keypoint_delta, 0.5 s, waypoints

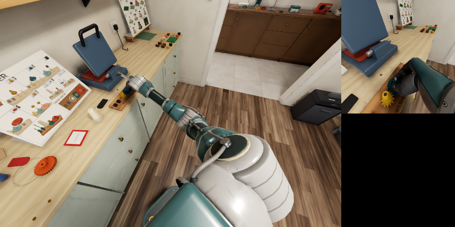R -287 523 605, -64 76 10, 10 -6 99, 7, tips 15 30 124, 16 59 126, 7 45 64, -10 43 56, -22 42 51. Base. Camera 574, 0 80 60, 100 0 0

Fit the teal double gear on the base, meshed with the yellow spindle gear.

R500498500499501495500500506t500496500i500503500m500500500r499499501l500500500 B500500500
